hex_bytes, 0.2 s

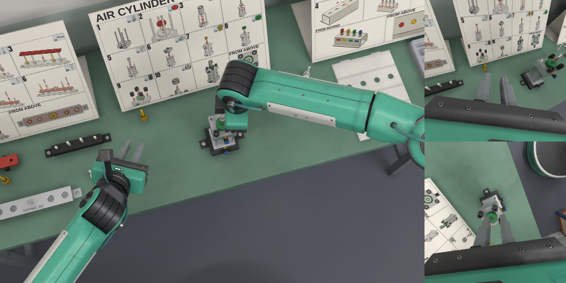R 47 1172 418, -1 100 0, -2 0 -100, 18. L -183 1183 355, 18 57 80, 97 1 -23, 19. Camera 1373, 0 95 30, 100 0 0

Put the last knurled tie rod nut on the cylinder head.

8AC7BD8547F580963AB91800800800800800800D49
